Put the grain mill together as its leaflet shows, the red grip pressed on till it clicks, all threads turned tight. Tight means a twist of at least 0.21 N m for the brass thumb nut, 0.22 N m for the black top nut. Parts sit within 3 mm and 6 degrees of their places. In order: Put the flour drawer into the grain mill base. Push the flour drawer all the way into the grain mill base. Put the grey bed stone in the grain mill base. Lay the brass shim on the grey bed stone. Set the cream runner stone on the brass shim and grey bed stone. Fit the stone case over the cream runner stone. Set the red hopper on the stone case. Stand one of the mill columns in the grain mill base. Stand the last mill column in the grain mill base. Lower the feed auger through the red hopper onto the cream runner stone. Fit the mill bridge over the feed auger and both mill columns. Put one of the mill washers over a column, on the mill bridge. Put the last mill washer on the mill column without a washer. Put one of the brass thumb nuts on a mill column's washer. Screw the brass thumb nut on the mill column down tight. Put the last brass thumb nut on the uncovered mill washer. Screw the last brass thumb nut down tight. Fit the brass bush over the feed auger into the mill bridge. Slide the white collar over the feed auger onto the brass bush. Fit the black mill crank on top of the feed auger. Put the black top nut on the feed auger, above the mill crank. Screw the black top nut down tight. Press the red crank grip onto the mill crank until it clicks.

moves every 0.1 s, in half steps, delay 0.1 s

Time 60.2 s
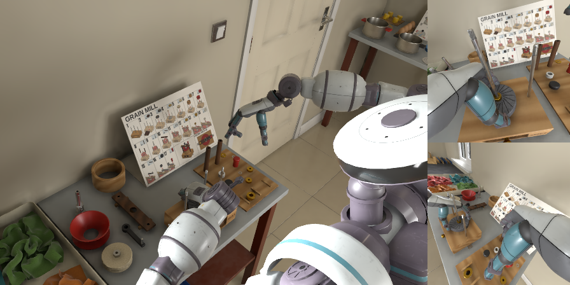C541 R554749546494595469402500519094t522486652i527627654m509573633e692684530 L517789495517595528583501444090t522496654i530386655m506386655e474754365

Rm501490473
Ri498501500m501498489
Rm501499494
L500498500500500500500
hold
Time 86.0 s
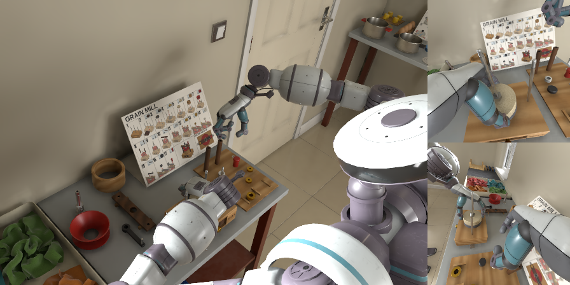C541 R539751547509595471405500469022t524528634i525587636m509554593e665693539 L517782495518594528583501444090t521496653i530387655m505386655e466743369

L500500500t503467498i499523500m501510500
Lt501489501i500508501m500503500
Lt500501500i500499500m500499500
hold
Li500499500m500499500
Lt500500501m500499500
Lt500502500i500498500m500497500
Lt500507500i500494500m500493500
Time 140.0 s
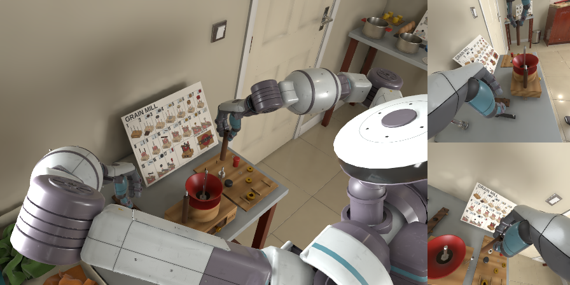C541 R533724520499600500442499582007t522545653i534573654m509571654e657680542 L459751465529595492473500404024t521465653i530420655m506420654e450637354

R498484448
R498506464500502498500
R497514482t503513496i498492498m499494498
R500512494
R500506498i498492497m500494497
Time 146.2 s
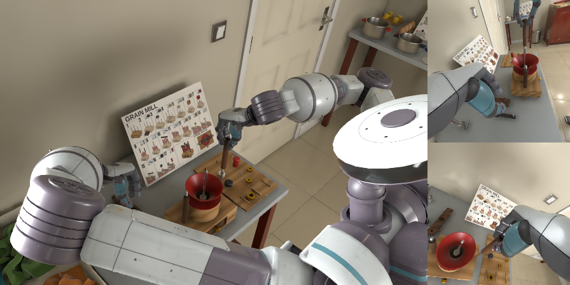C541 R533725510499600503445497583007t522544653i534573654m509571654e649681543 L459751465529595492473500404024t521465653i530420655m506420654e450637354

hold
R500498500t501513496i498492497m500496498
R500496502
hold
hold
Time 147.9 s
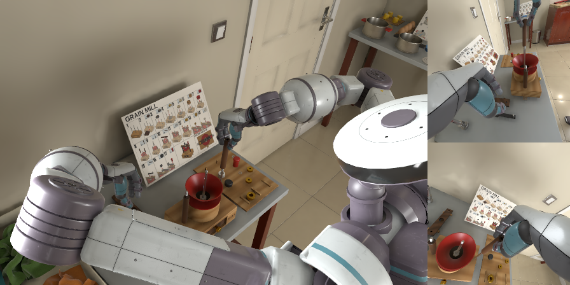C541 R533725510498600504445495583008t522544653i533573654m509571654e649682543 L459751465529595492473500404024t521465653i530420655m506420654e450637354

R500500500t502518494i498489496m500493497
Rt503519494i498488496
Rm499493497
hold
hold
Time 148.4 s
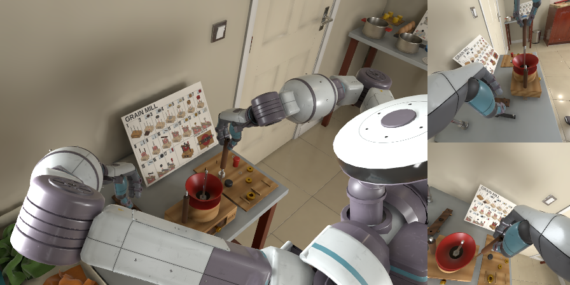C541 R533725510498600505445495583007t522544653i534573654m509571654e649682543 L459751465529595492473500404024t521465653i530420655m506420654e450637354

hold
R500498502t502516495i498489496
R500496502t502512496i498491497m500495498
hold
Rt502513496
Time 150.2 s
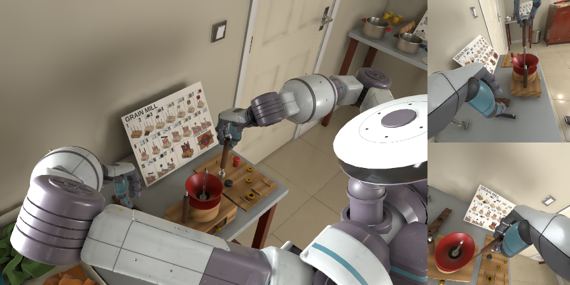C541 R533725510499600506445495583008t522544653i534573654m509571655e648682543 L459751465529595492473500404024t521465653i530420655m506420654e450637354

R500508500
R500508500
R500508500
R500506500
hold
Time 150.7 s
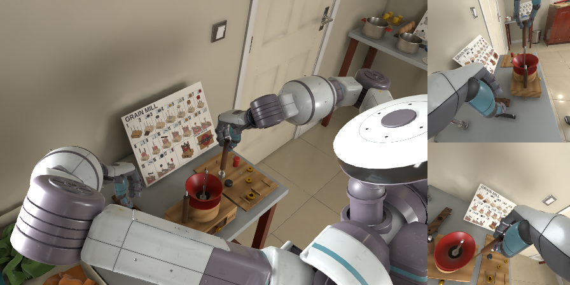C541 R533727510499600506445495583008t522544653i534573654m509571655e648682543 L459751465529595492473500404024t521465653i530420655m506420654e450637354

hold
R500528500
R500556500
R502574500m500495498e506530498
R500574502i498492497e506528496
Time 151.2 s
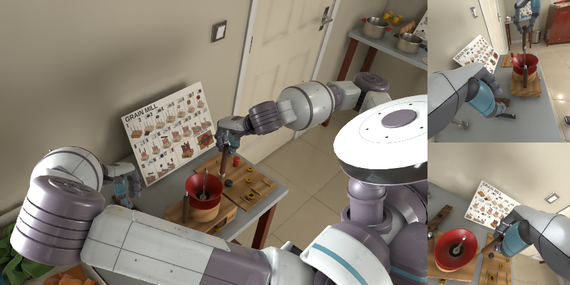C541 R533734510499600506445495583008t522544653i534572654m509571655e648686543 L459751465529595492473500404024t521465653i530420655m506420654e450637354

R500574500e506532496
R500574498e504534496
R502576500t502513496e504534496
R500572502e504532496
R500564500t502514496e502528494
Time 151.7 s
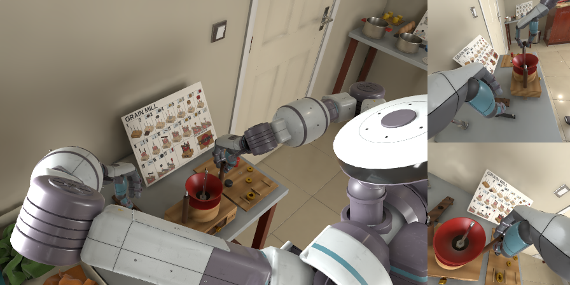C541 R533754510499600506445495583008t522544653i533573654m509571655e649694542 L459751465529595492473500404024t521465653i530420655m506420654e450637354

R502552498t502513496e502524496
R502536500e502516496
R502524500
R500508500t502513496i498491497
hold
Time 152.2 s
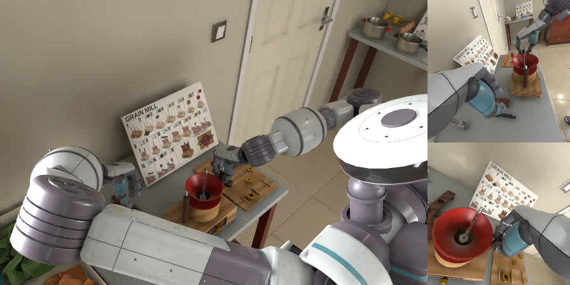C541 R533764510499600506445495583008t522544653i533573654m509571655e650699541 L459751465529595492473500404024t521465653i530420655m506420654e450637354

hold
hold
Lt500501500i500497500m500501500
Lt500511502i499485503m500510493
Lt500529502i496469502m501523472
Lt500539500i494463499m502523453
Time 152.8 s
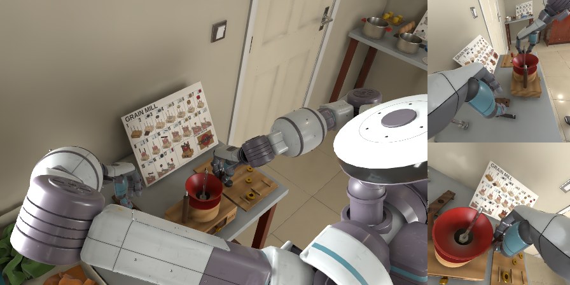C541 R533764510499600506445495583008t522544653i533573654m509571655e650699541 L459751465529595492473500404033t521471655i529409657m506427649e450637354

Lt500536496i493468495m501512452
Lt500522496i497481496m501503475
Li498492498m501500488
Rt501512496 Lm501500495
hold
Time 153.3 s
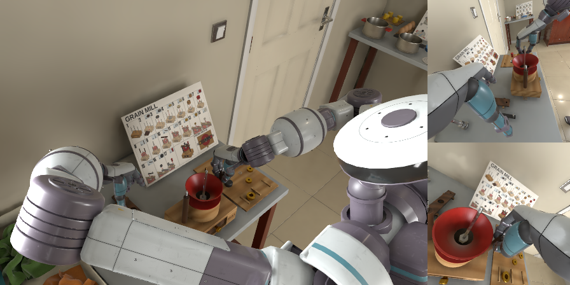C541 R533764510499600506445495583008t522544653i533573654m509571655e650699541 L459751465529595492473500404085t521514652i522371653m508446596e450637354

Rt500506499i499496499m500497499 L496502502t500492502i499502501
Rt501500500i500500501m500499500 L488504507500498502500t500489501i499505501e496512500
Rt500499500i500501500m500501500 L481508511500496504500t500489501i499508501e494518496
L473512515502496504500t500490500i500509501e492524496
Ri500500499m500501500 L467512520502496506500t500491500i500509500e490528498
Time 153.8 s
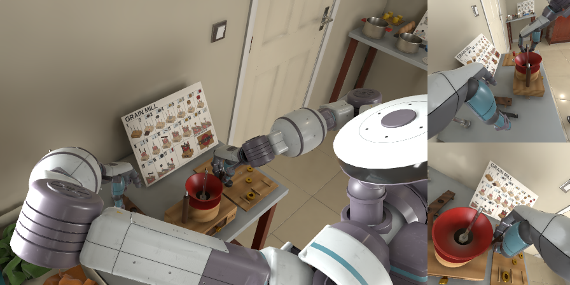C541 R533764510499600506445495583011t522542654i533575655m509572655e650700541 L456752466528596492474499403069t521502653i521380655m509446593e449640354

R500502500t500499500i500501500m500502500e500504500 L465516520502496506500t500490500i500510500e490536500
R500486500t500495500i500505500m500506500e500494502 L461518522502494508500t500489500i500510500e490536500
R498454500i500506500m500508499e500476504 L459514524502494508500t500489500i500510500e492532502
R500430502t499497500i500504500m500505499e504466506 L461518522502494508500t500490500i500510500e492534506
R502414504500496500500i501500500m500501500e512460505 L461518522502494508500t500491500i500511500e492536504
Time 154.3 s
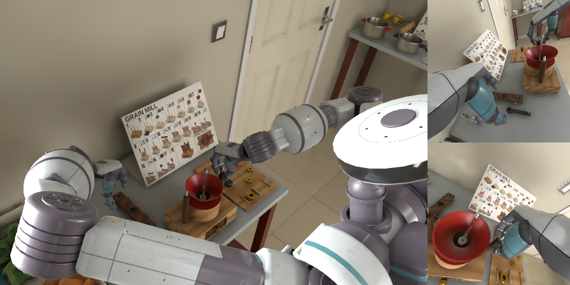C541 R533759510499600506445494583022t522538653i533580655m509580655e650698541 L446757472522597495479499402044t521486653i521396655m509446593e447648355

R503420514498486502500i500498500m500499500e536456502 L459516522502494508500t500491500i500511500e492534506
R505452526494474504500 L461518522502494508500t500491500i501511500e494532510
R510482538492466506500m500499500 L461518524502494508500t500491500i501510500e499518516
R512496541490462506500 L461516524502494508500t500492500i501506500
R512504543490462506500 L461516524502494508500t500497500i501505500
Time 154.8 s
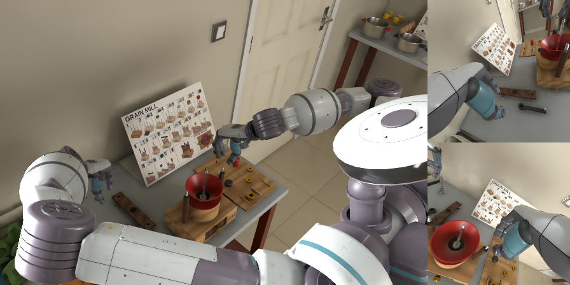C541 R534745516495600502429495571021t521537653i533579655m509579655e661688541 L435761478516599497484500401022t521472654i522413655m509446593e446656358

R510510542490462506500 L461518524502494508500t500501500i500501500
R508510540490462506500 L459516524502494508500t501492498i501510498m500500498
R508508542490462506500 L459518522500494508500t500498500i500501500m499500500
R508508542488462505500 L461518522500494508500t501495499i501504499m500500499
R508510544488462503500 L461516524502494508500t500502501i500497501m500500501
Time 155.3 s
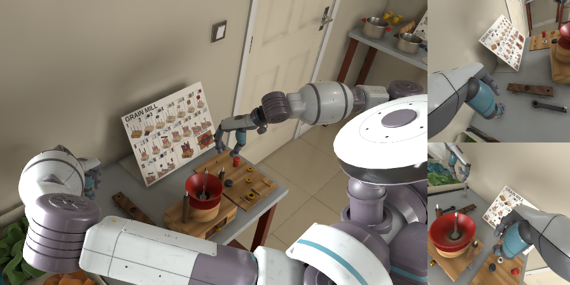C541 R536746525493599491410497543021t521537653i533579655m509579655e677686537 L424766483510599499489500401013t522466653i523419654m508446592e446660365

R506510542490464502500 L461516524502494508500
R506510542490464502500 L459520524500494508500i499497501
R506510542488464503500 L459516522500494508500
R506510542488462501500 L463516522500494508500
R506510540490462498500 L469514520500494508500
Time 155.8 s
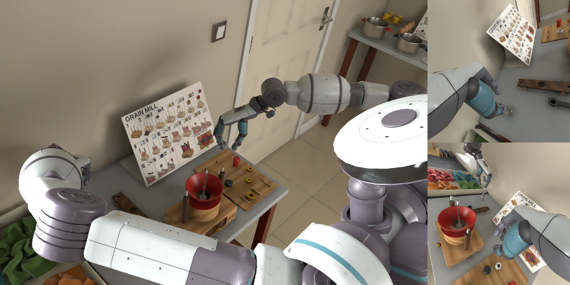C541 R537749536496598479401498511021t521537653i533579655m509579655e679686536 L413770489504600500495500400016t521468654i523417655m509446593e447664372

R506508538490462498500e461506514 L473512515500496506500
R506508538490464498500e457508514 L481508511502498504500
R504508538492464496500 L486506507
R503506530492468496500 L492502504500498502500
R503504520494478496500
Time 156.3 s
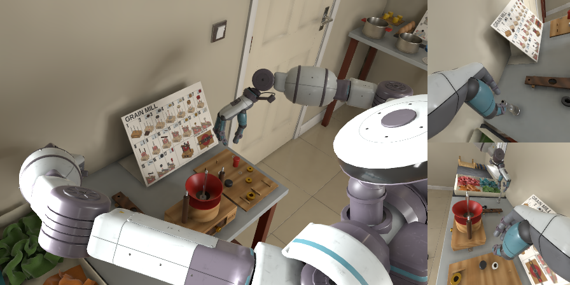C541 R539751545506596472403499477021t521537653i533579655m509579655e670689539 L407773493500600500497500400016t521468654i523417655m509446593e447668377

R503502512498488498500
hold
hold
hold
hold
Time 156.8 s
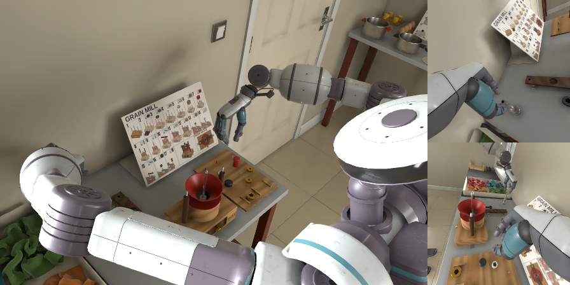C541 R540751547509595470405500469021t521537653i533579655m509579655e665690540 L407773493500600500498500400016t521468654i523417655m509446593e448667377

Rt500499500i500502501m500501500
Rt500488502i500515503m500508501
Rt500470503i499533503m500524503
R500500500t500459500i497538500m498537502
Rt500463496i496532496m497538499
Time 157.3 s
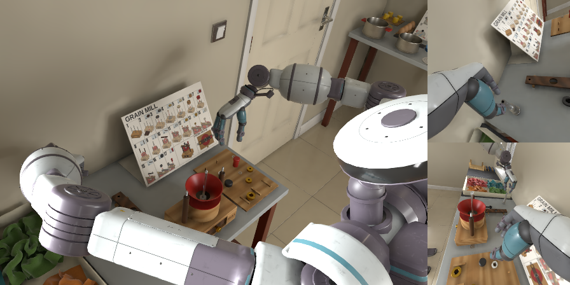C541 R540751548509595470405500469064t521516657i533605659m509596657e665690540 L407773493500600500498500400016t521468654i523417655m509446593e448667377

Ri497518495m497525497
Rt500490497m499514497
hold
hold
hold
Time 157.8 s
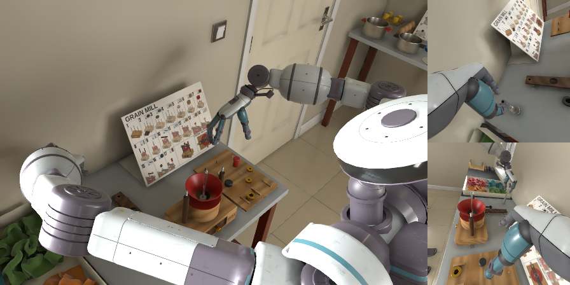C541 R540751548509595470405500470119t521486652i529624655m506630654e665690540 L407773493500600500498500400016t521468654i523417655m509446593e448667377

hold
R500500492500498504500t500508501i501501499m500497500 L523492489500504496500t500498500i500502500
R499498482500498508500t500511501i501498499m500493500 L551480478500508492500
R501496472502498510500t500513501i500495499m500491500 L574470466499510488500
R500496466503498514500t500511501i500493499m500490501 L586464462499510486500
R500496460503496516500t500511500i500492499m500490500 L592464460497512484500
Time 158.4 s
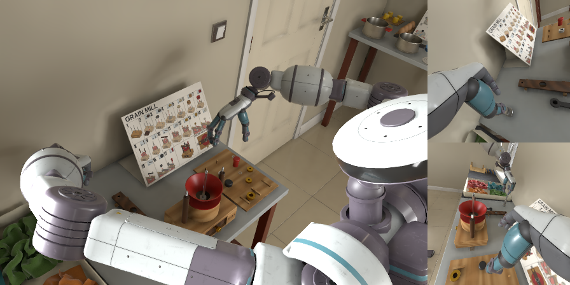C541 R539751545505596471405496468104t521498653i530620655m506624654e667691539 L416769489504600500493500400014t522466654i523418655m509446593e447663372

R500496458503496518500t500511500i500491500m500489500 L594464461497514484500
R498496458503498518500t500511500i500491500m500489500 L592466462497512484500
R498496458503498518500t500511500i500490500m500489500 L592466460497512482500
R500494458503498518500t500510500i500490500m500489500 L594464459495512482500
R500496458501498518500t500509500i500489500m500489500 L592464460495514482500
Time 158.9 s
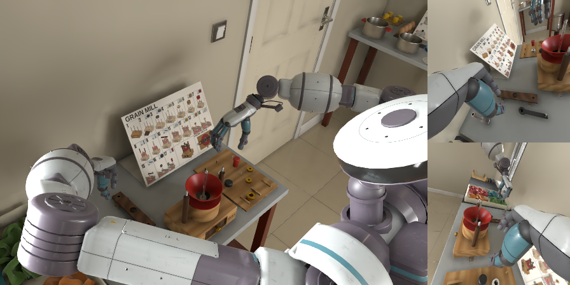C541 R538750534491596474408482465071t521515653i530605655m506606655e675692537 L442760479517599498483501401013t522466654i523418655m509446593e446654359

R498496456501498518500t500508500i500489500m500490500e529500489 L588466464495512484500
R498498458501498518500t500508500i500489500m499490500e529500489 L579470468495510486500
R498496458501498520500t500508500i500489500m499490500e527500489 L557480477496508490500
R500500458501498520500t500502500i500495500m500495500 L531490486498506492500
R498500456501500518500t500503500i500496500m500495500 L512496495
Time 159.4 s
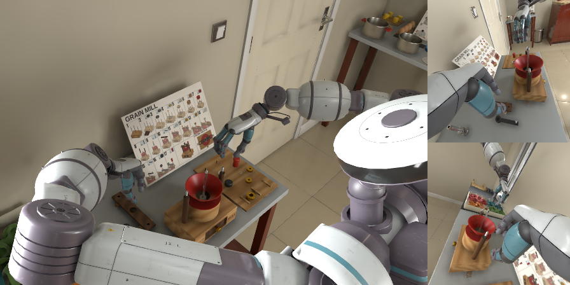C541 R538748522476594475413468464040t521528653i530588655m505589655e683692534 L463752471527596493474500404013t522466654i523418655m509446593e447649351

R498500456501500518500t500502499i500497499m500498499
R498500456501500518500t501515496i500489497m500494498
R500502456501500518500t500501500i501500500m500499500
R498508456501500520500t501506499i500497500m500498500
R498516460501500518500t500494502i500505502m500502501
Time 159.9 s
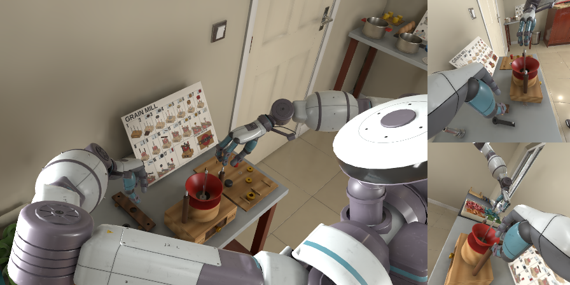C541 R537748511461589476419454463023t522537651i530579653m506583653e689694531 L465751470529595492472500404013t522466654i523418655m509446593e446650351

R499528470499500514500t500496501
R499538482498500508500
R500538492
R500532496
R500522498
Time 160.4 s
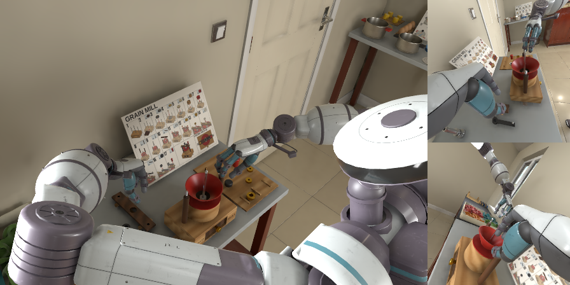C541 R536755504451584476424446464031t522532653i530584655m506584654e691700529 L465751470530595492472500404013t522466654i523418655m509446593e446650351

R500512500
hold
hold
hold
R490512494
R480524491e476516507
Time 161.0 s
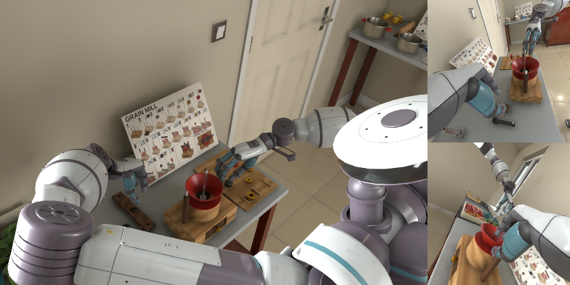C541 R536758504451584476424446464031t522532653i530584655m506584654e691701528 L465751470530595492472500404013t522466654i523418655m509446593e446650351

R476528491500498502500e474516509
R478522493e478514507
R484522493
R488518493
R492510494
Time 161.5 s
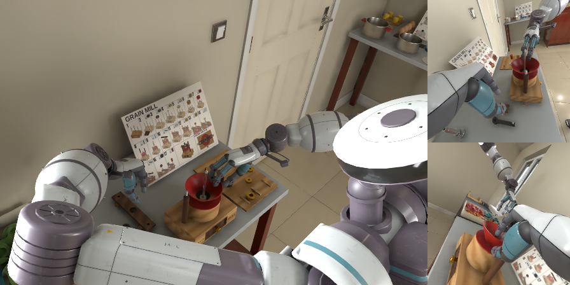C541 R531764502451584475425445463031t522532653i530584655m506584654e685705530 L465751470530595492472500404013t522466654i523418655m509446593e446650351

hold
R500500500
hold
Rt500502500i500497499m500499500
Rt500505500i500494499m500495500
hold
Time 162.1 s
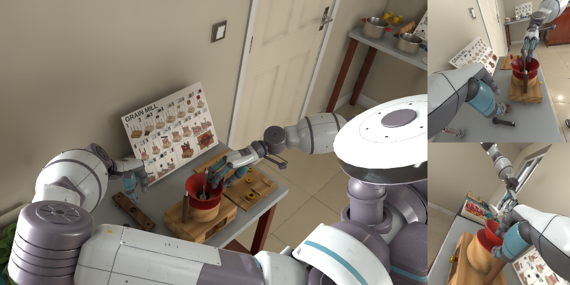C541 R530765501451584476425445463029t522533653i530582654m506584654e684706530 L465751470530595492472500404013t522466654i523418655m509446593e446650351

Rt500504500i500496500m500495500
Rt500503500i500497500m500495500
Rt500503500i500497500m500495500
Rt500503500i500496500m500495500
Rt500504500m500495500
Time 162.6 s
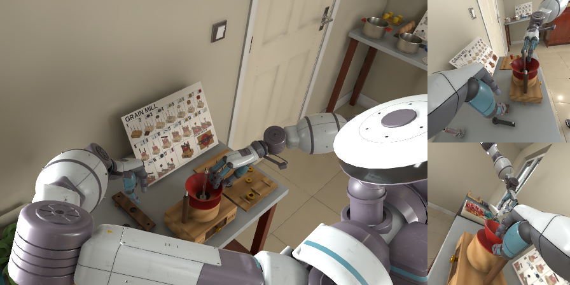C541 R530765501451584475425445463016t522539653i530575654m506575654e684706530 L465751470530595492472500404013t522466654i523418655m509446593e446650351

Rt499504500i500496500m500495500
Rt499504500i500496500m500499500
Rt500504500i500496500m500501499
Rt500504500i500501500
Rt500504500
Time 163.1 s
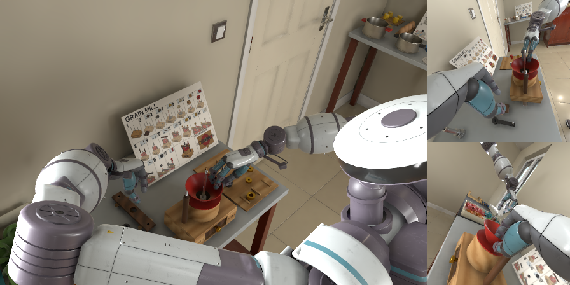C541 R530765501451584476425445463006t521545653i530571655m506573654e684706530 L465751470530595492472500404013t522466654i523418655m509446593e446650351

Rt500504500
Rt500504500
Rt500499500
Rt501513495i500491497m500496499
Rt503527488i499481493m501491497
Rt505536481i499476489m501488494
Rt505535482
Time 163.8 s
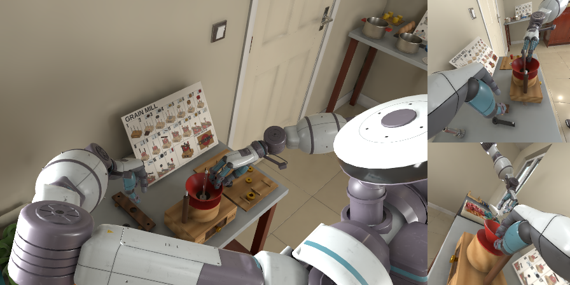C541 R530765501451584475425445463000t522551652i529570654m506572654e684706530 L465751470530595492472500404013t522466654i523418655m509446593e446650351

Ri500477489m500488494
hold
Rm501489495
hold
hold
hold
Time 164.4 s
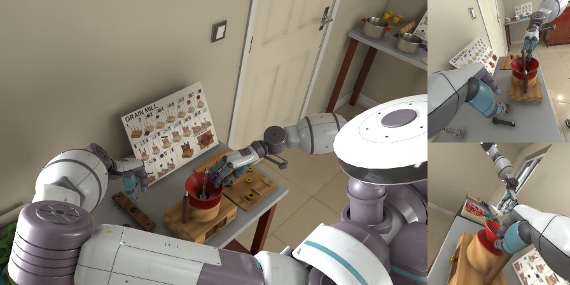C541 R530765501451583475425445463000t521552652i526570653m506571653e684707530 L465751470530595492472500404013t522466654i523418655m509446593e446650351

hold
hold
R502500498
R504500498
R504500498
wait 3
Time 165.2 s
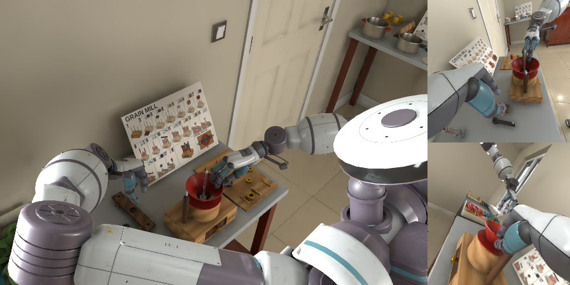C541 R531765500451583475425445463000t520552652i526570653m506571653e685706530 L465751470530595492472500404013t522466654i523418655m509446593e446650351

hold
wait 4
Rt503520492i502486494m500494497 L476510509500496504500t500502500i500498500
Rt500502500i500499500m500499500 L449520520502492508500
Rt500499500i500501500m500501500 L425528530503490512500
L414532536503490514500
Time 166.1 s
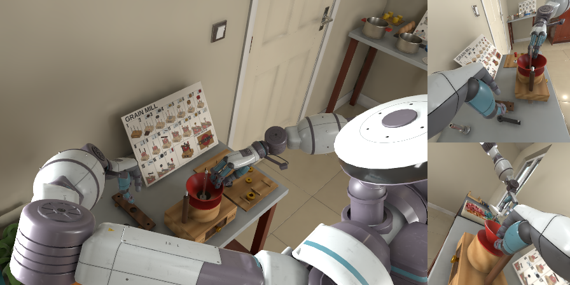C541 R531765500451583475425445463001t520550653i526571654m506572654e685706530 L458754473526596494476500403016t521467654i523417655m509446593e446651353

Rt500500499i500501500m500501500 L410534538505488514500
R502498502m500501500 L408534538505488516500
R514480507t500497500i499504500m500505500 L408534538503488516500
R527458513t501488500i501509500m500509500 L408532540503488516500
R527432515500500498500t501486501i502509501 L410534538503486518500
